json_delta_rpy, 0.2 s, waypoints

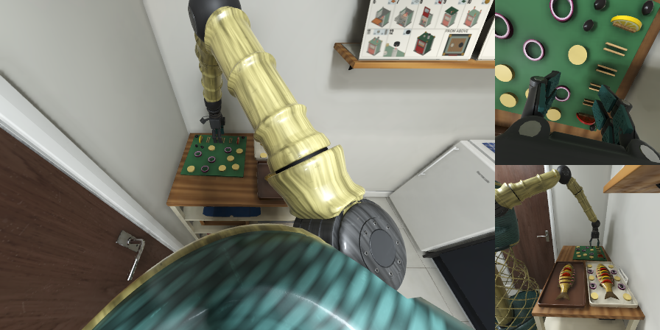R 822 -427 105, 1 0 -100, 73 -68 1, 68. Base. Head -40 51. Camera 109 -50 790, 49 -41 -77, -65 -76 0

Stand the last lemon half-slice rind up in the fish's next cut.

{"arm": {"position": {"x": 51.1, "y": 19.4, "z": -1.5}, "rotation": {"roll": 0.4, "pitch": -0.3, "yaw": -0.6}}, "base": {"forward": 0.1, "left": 0.0, "turn_left": 0.0}}
